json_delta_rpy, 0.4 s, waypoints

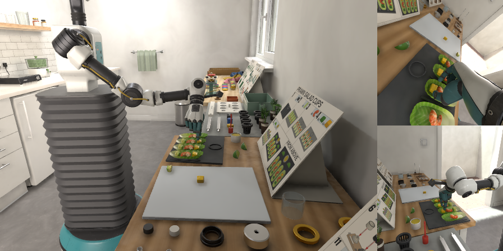R 555 -249 49, 1 0 -100, -19 -98 0, 16, tips 16 26 124, 16 70 125, 7 45 63, -10 42 56, -22 41 51. Base. Camera 510 -1250 434, 0 95 -32, 100 -1 -2

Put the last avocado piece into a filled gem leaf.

{"arm": {"position": {"x": -40.0, "y": -83.0, "z": 16.0}, "rotation": {"roll": 0.1, "pitch": 0.0, "yaw": 2.0}, "grip": 0.14, "thumb": {"thumb_x": -0.8, "thumb_y": 0.3, "thumb_z": 0.7}, "index": {"index_x": 0.1, "index_y": -2.8, "index_z": 0.4}, "middle": {"middle_x": 0.0, "middle_y": -1.3, "middle_z": 9.7}, "ring": {"ring_x": 0.1, "ring_y": -1.4, "ring_z": 8.3}, "little": {"little_x": -0.2, "little_y": -1.3, "little_z": 5.7}}, "base": {"forward": 0.0, "left": 0.1, "turn_left": 0.0}}
